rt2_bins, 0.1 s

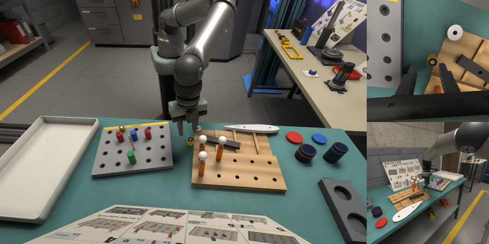R 642 -86 85, 0 0 -100, -5 100 0, 38. Base. Camera 1044 -209 538, -69 19 -70, 27 96 -1

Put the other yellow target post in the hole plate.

0 128 129 127 128 128 128 166 128 128 128
